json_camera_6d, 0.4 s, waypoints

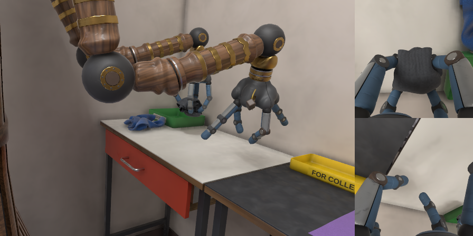R 212 47 839, -8 88 48, -39 -47 79, 42, tips 0 -30 178, 146 0 158, 0 31 179, -146 0 157. L 62 -42 1140, -8 98 19, -97 -12 21, 50, tips 0 39 179, 30 0 179, 0 -31 179, -31 0 179. Base. Camera 1096, 8 -98 -19
{"right": {"position": [0.212, 0.047, 0.839], "rotation": [-0.918, 0.123, -0.376, -0.388, -0.467, 0.795], "gripper": 0.042, "thumb": [0.000, -0.030, 0.178], "index": [0.146, 0.000, 0.158], "middle": [0.000, 0.031, 0.179], "ring": [-0.146, 0.000, 0.157]}, "left": {"position": [0.062, -0.042, 1.140], "rotation": [-0.226, 0.165, -0.960, -0.971, -0.117, 0.208], "gripper": 0.050, "thumb": [0.000, 0.039, 0.179], "index": [0.030, 0.000, 0.179], "middle": [0.000, -0.031, 0.179], "ring": [-0.031, 0.000, 0.179]}, "base": [0.000, 0.000, 0.000]}

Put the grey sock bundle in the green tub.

{"right": {"position": [0.212, 0.047, 0.839], "rotation": [-0.918, 0.122, -0.377, -0.388, -0.467, 0.795], "gripper": 0.043, "thumb": [0.000, -0.030, 0.178], "index": [0.146, 0.000, 0.158], "middle": [0.000, 0.031, 0.179], "ring": [-0.146, 0.000, 0.157]}, "left": {"position": [0.035, -0.062, 1.240], "rotation": [-0.250, 0.168, -0.954, -0.965, -0.124, 0.231], "gripper": 0.048, "thumb": [0.000, 0.039, 0.179], "index": [0.028, 0.000, 0.178], "middle": [0.000, -0.029, 0.179], "ring": [-0.029, 0.000, 0.178]}, "base": [0.000, 0.000, -0.001]}
